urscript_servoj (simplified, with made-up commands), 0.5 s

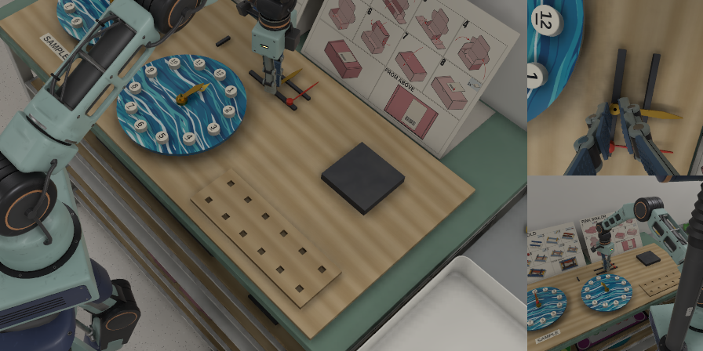R joints -24 58 10 70 -10 53 -99, 565 311 42, -1 0 -100, 71 70 0, 13. Torso joints 427. Base. Camera 187 -651 1192, 20 53 -83, 94 -35 0
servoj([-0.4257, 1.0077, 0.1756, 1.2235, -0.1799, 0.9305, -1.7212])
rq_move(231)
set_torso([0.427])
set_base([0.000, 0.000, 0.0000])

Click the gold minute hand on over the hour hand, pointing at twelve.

servoj([-0.4414, 0.8480, 0.1920, 1.3774, -0.1726, 0.9407, -1.6775])
rq_move(255)
